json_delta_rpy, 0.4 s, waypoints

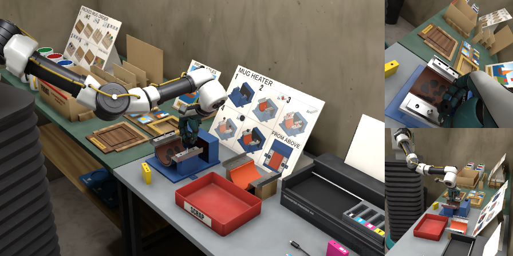R 428 -518 133, 0 0 -100, 36 93 0, 19, tips 16 31 124, 23 66 125, 5 63 124, -10 43 56, -22 42 50. Base. Camera -768 -1302 952, 74 48 -48, 54 -84 0

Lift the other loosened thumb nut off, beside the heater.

{"arm": {"position": {"x": 51.7, "y": 0.7, "z": -0.9}, "rotation": {"roll": -0.1, "pitch": 0.0, "yaw": -17.2}, "grip": 0.04, "thumb": {"thumb_x": 1.3, "thumb_y": 13.8, "thumb_z": -3.9}, "index": {"index_x": -0.8, "index_y": -10.1, "index_z": -3.0}, "middle": {"middle_x": 0.8, "middle_y": -3.4, "middle_z": -0.6}, "ring": {"ring_x": -0.4, "ring_y": -0.5, "ring_z": -0.2}, "little": {"little_x": 0.4, "little_y": 0.0, "little_z": -0.1}}, "base": {"forward": 0.1, "left": -0.1, "turn_left": 0.0}}
